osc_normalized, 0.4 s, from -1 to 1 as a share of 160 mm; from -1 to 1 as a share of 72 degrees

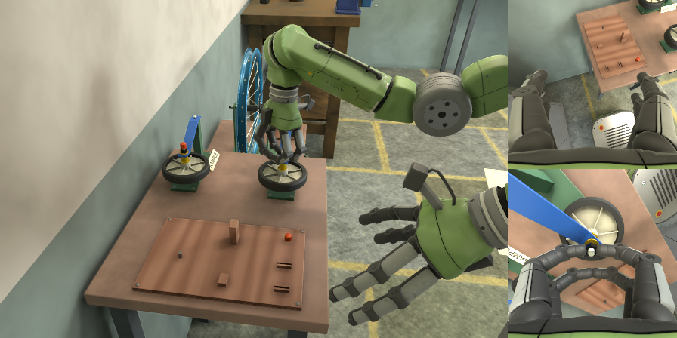R 494 -249 855, 5 6 -100, -74 67 1, 11, tips 19 -14 130, 18 13 130, -18 6 127, -18 -7 127. L 341 134 957, 69 -17 -70, -28 -96 -5, 126, tips 18 74 147, 18 -74 147, -18 -74 147, -18 74 147. Base. Camera 420 490 1333, 14 -82 -56, -99 -17 -1

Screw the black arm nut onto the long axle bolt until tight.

[0.031, -0.088, -0.001, -0.002, 0.002, -0.650, 1.00, 0.001, -0.019, 0.010, 0.000, 0.036, 0.015, 0.000, 0.012, 0.005, 0.000, -0.012, 0.005, 0.000, 0.000, 0.000, 0.000, 0.000, 0.000, -1.00, 0.000, 0.000, 0.000, 0.000, 0.000, 0.000, 0.000, 0.000, 0.000, 0.000, 0.000, 0.000, 0.000, 0.000, 0.000]
